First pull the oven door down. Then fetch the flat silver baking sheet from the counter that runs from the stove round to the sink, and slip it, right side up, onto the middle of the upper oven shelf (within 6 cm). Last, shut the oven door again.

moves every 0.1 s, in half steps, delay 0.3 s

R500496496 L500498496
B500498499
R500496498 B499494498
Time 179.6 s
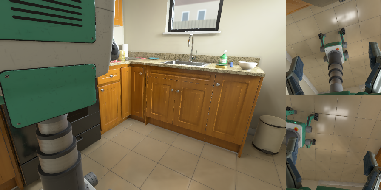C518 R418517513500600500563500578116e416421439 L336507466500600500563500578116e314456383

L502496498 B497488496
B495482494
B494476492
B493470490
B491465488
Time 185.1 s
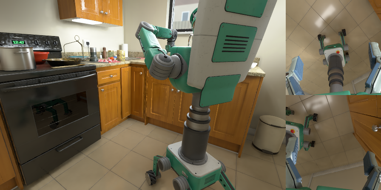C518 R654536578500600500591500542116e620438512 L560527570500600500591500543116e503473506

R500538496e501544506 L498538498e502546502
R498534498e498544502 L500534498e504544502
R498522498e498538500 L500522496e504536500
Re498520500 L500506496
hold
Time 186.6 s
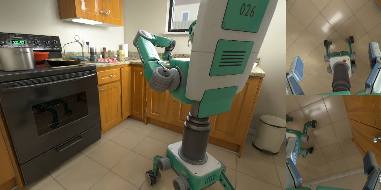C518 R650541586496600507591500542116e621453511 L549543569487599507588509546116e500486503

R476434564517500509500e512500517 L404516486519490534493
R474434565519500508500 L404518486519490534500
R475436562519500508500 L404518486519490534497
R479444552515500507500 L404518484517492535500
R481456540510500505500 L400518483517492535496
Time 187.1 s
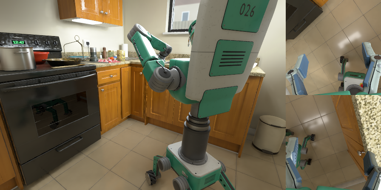C518 R644525604490597521591501542116e623452513 L524548566457588521578525557101e492479494

R488474521508500503500 L394516481517496535500
R496488504 L390516480515498537496
R500494496502500500500 L388514478513502535500
L387512476511506533496
L387512474507510534500
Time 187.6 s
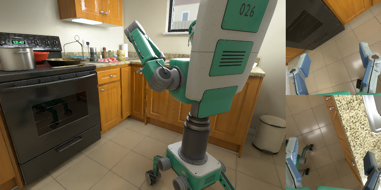C518 R639514615485594531591500542116e626452516 L497554562431566530565537566091e489475489

L387510472503512532497
L387508472501514530500
L387506472499518530496
L389504470495520529500e453510468
L389504468492522527496
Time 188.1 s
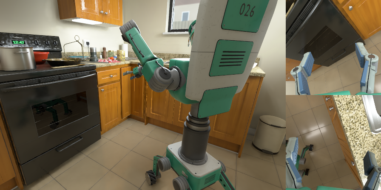C518 R639514614485594531591500542116e626452516 L468557556418541540557551564083e482475484

L389502466490524527500
L391500468488524525496
L391498468484522524500e453510448
L391500466482522522496
L390498464480518518500
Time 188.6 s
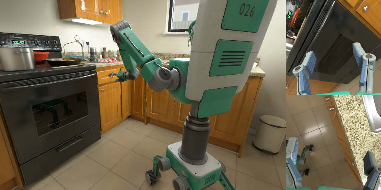C518 R639514614485594531591500542116e626452516 L438559549420523555554568550072e470476474

L392496463477516516500
L394492463475512514500e480500460
L394492459471508511495e487498467
L396490457466502507500e500490482
L400488459462496503500e512488503
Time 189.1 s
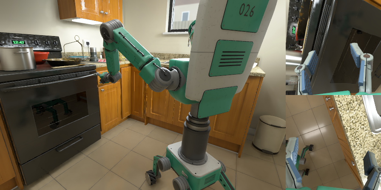C518 R639514614485594531591500542116e626452516 L409560540426521564547584527067e460477460

L410486460462492499500e525486528
L418484463462488497497e536486549
L427484464464486497500e542494571
L431484466463484495500e546504584
L433484466463482495500
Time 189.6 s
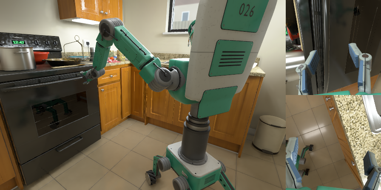C518 R639514614486594531591500542116e626452516 L382558529425538554544590499059e461475457

L433484468463482495496
L435484470465482495500
L439484471466484497500
L452486478472488497500
L467490485480490498500
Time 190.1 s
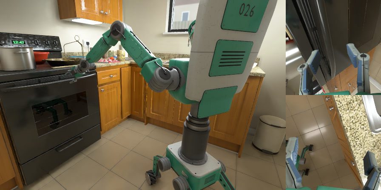C518 R639514614486594531591500542116e626452516 L363555519421555528550583476055e471477475

L483494491
L498496498496498500500
hold
hold
L502496500
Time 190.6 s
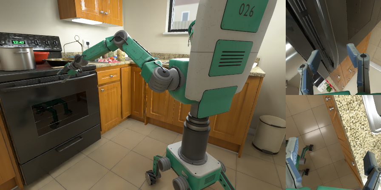C518 R639514614486594531591500542116e626452516 L353554515421561511554576465055e472488489

hold
hold
R506496497
hold
hold
hold
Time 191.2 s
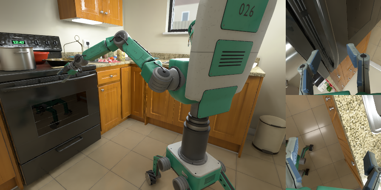C518 R639514614486594531591500542116e626452516 L353554515421561510554576465055e472489489

L486506501
L468516503
L450526506
R500498500 L444528507500500502495
L450526506
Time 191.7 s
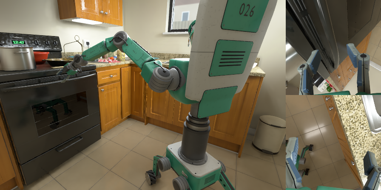C518 R640514614485594531591500542116e626452516 L351555515421561510555576465055e471490489

L460522504500502502491
L468518505
L476516502
L486510501
hold
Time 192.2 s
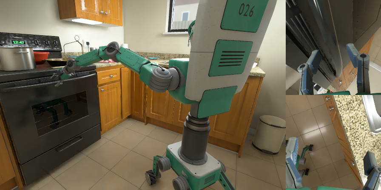C518 R639514614486594531591500542116e626452516 L337563517421561510554576465048e460505487

hold
L504492500502500500465
L504494500
hold
hold
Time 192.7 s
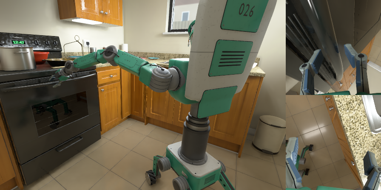C518 R639514614486594531591500542116e626452516 L334565517421560511554576465046e456511486

hold
hold
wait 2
L523496484500500502500
L547500470
L578508449500498502500
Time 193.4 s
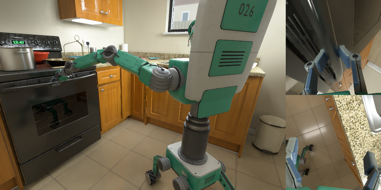C518 R639514614486594531591500542116e626452516 L335565517421561511554576465021e456510486

L597516435500498500500
L604524430500498498500
L604528432500498498500
L600534433500498500500e520450478
L599538435500498502500e510462475
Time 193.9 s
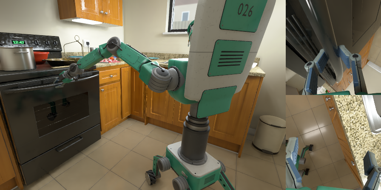C518 R639514614486594531591500542116e626452516 L346568510419557513551579466021e464495486

L595542437502498502500e502476478
L593548438502498500500e496488482
L591552440502498500500e489500487
L589556440502498502500e483512493
L585560442502498504500e476526500
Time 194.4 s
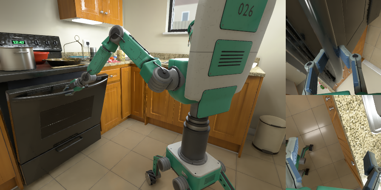C518 R639514614486594531591500542116e626452516 L370577494417554514548582468021e469481479

L583564444500498504500e468542505
L581570445502500502500e463554509
L578572447502500504500e459568514
L576576449502498504500e457584516
L572580451502498504500e455598516
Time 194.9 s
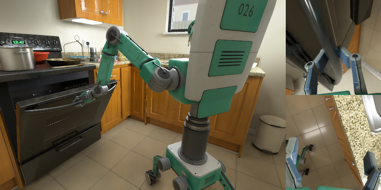C518 R639514614486594531591500542116e626452516 L391593481415550515545584471020e464484477

L568584452502500504500e457610516
L566586454502500504500e463622513
L562590456502498504500e471632509
L559592459503498506500e476634504
Re496502502 L555594461503500506500e486640499
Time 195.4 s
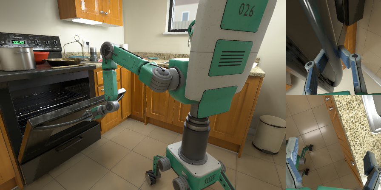C518 R639514614486594531591500542116e626452516 L409613469412545517540588474020e453506481

L551596463505500506500e498640496
L547598468505500506500e507636491
L543602468503500506500e517632488
L540604472502498504500e527626484
L536604475502498504500e534620481
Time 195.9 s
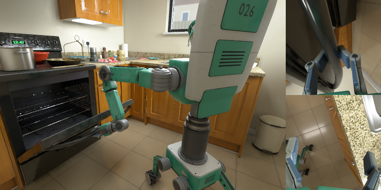C518 R639514614486594531591500542116e626452516 L423638460410539518535591478019e449542482

L532604477503500506500e540616476
L528606479505500506500e548612472
L524608482505500506500e553606467
L521608484503500506500e559600463
L515604489502500504500
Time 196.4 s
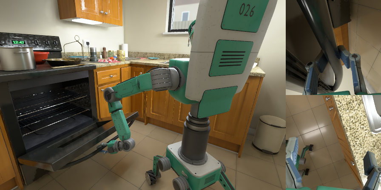C518 R639514614485594531591500542116e626452516 L432666454407532519529594481018e456575477

L511594491502500504500
L509576493502500504500
L507560493
L506550495500498500500
L504548496500498502500
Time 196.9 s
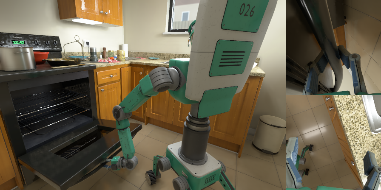C518 R639514614486594531591500542116e626452516 L436694452406525521523596485017e472601467

L504546496502500502500
L504542496
L504524496500500500500
hold
hold
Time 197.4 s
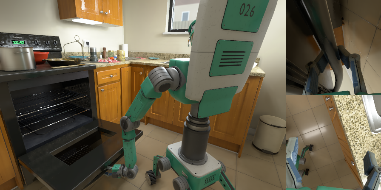C518 R639514614485594531591500542116e626452516 L436708452405521521519597488017e484614456

hold
L507496493498500498529
L509496493
L513496493
L523494490
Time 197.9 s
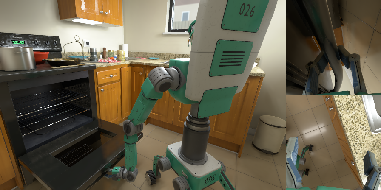C518 R639514614486594531591500542116e626452516 L435712452405521522519598488017e488616453

L539490490500498500500
L553488489
L575482485
L587474482
L581458483
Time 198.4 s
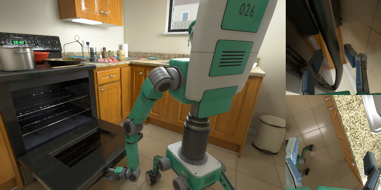C518 R639514614486594531591500542116e626452516 L441711450405522521520597488045e488616454

L565438484
L545414490e459464540
L525396492e452452552
L501388490502500498500e460442570
L481388486503502494500e475436581
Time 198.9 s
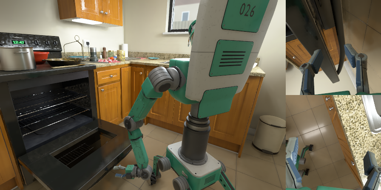C518 R639514614486594531591500542116e626452516 L461701446405522521520597488046e489613462

L458394480505504488500e481432578
L441404473505504484500e488434571
L425414469506504479500e491440559
L417422465508504475497e473442539
L414426463508504473500
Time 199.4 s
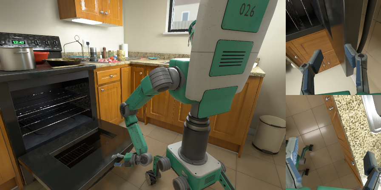C518 R639514614486594531591500542116e626452516 L457673442408530524528595489046e479598479

L416428463506504473500
L416428463505504471500
L416428463505504471500
L419424469506502473500
L422420479508502475500
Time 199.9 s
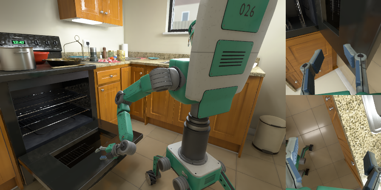C518 R639514614486594531591500542116e626452516 L436654434419550530550586493043e470583487

L423416491508500477497
L426412501506498481500
L431408512505496486500
L434406520505494486496
L436404526505492488500
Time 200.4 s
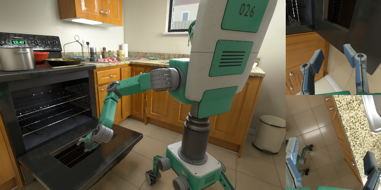C518 R639514614486594531591500542116e626452516 L414634428433565535569573497043e458566485

L436404526505492488500
L438404526507492487500e503430516
L438406526507492487500
L438406526505492490500
L436404526505492490497
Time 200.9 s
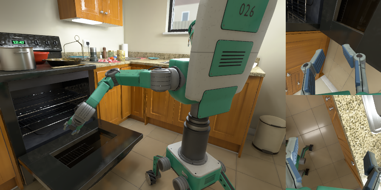C518 R639514614486594531591500542116e626452516 L397610434440572535578563504039e455545490

L438404526505492490500
L440404525505490490500e502450496
L442402527503490490500e504458498
L446400527501490490500
L450398527499488494500
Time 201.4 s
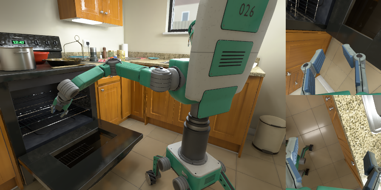C518 R639514614486594531591500542116e626452516 L380586440446577534584553513037e456528490

L454394526498484496500
L458392530496484496500
L462392529494484497497e508474499
L462392527492482499500e504480496
L462394527492482499500e499478490
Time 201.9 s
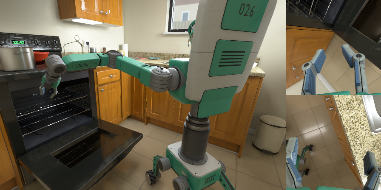C518 R639514614486594531591500542116e626452516 L366561448448581528585547523036e457516489

L464392527492484499500e492472481
L464392525494484499496e487470471
L464394525494484499500
L466400525494484499500
L472416521494486501500
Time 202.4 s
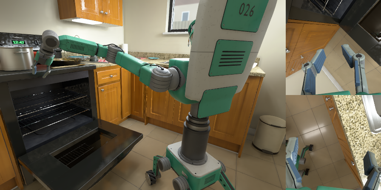C518 R639514614486594531591500542116e626452516 L356533455448584513583546532036e457508487

L481438516496490500500
L491466509
hold
hold
L504496498
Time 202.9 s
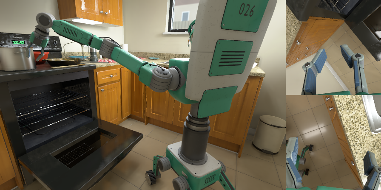C518 R639514614485594531591500542116e626452516 L348513461449586502579546539032e452500475

hold
hold
L504494500
L506492497
L506492497
hold
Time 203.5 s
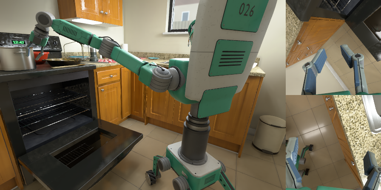C518 R639514614486594531591500542116e626452516 L348512461448585503579547539032e452500474

hold
hold
B502499495
B507498487
B513497477
B518495468
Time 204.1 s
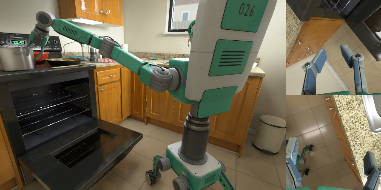C518 R639514614486594531591500542116e626452516 L348512461448585503579547539032e452499474

B522493459
B526491451
B531490443
B535488435
B538487429
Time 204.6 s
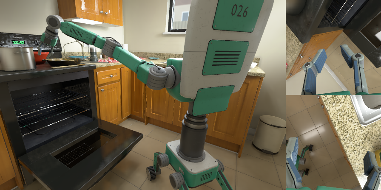C518 R652513616489594532594500534116e631452520 L348512490449586508583546532032e454499495

B540486425
B542485421
B543484417
B544484416
B545484415
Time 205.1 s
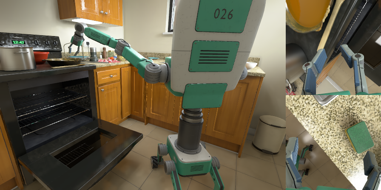C518 R688514617496594534599500510116e644452528 L362512566452586520588547511032e466499545

B545484415
B543484418
R502498496 B542485421
B540486424
B537487429
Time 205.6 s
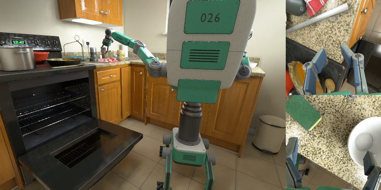C518 R732514604507594534598500480116e663452533 L406512655460586533587547484032e499499604

B534488436
B531490442
B527491449
B522493458
B517495467
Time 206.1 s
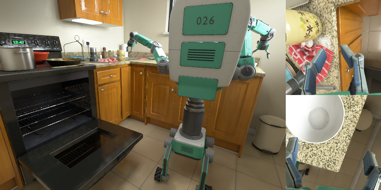C518 R766514583515594531589500455116e680452533 L465512718470586542580547462032e540499644

B512496477
B507498487
B503501495
B504510499
B508523501
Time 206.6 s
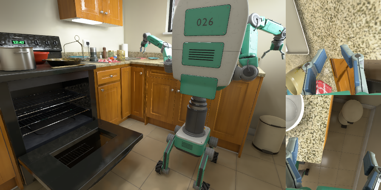C518 R781514568520594528582500442116e689452531 L503512745476585546573547451032e566499661

B513538501
B516549500
B519556500
B521558501
B521557501
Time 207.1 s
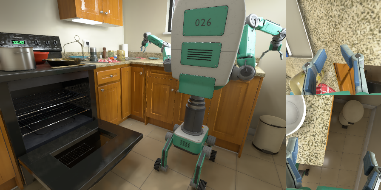C518 R778515574519594528581501442116e684452538 L502510752476585547573548451032e562500669

B519552500
B516544500
B512534500
B508521500
B503508500
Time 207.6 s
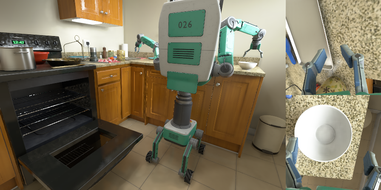C518 R758513601520594527581500442116e666452564 L481513780477586546573546450032e544499695

hold
hold
hold
hold
hold
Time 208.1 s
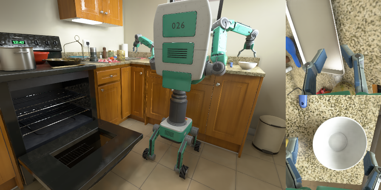C518 R752514609520594528581500442116e662452572 L476512788477586547573547450032e541499703

hold
hold
hold
hold
L490514501
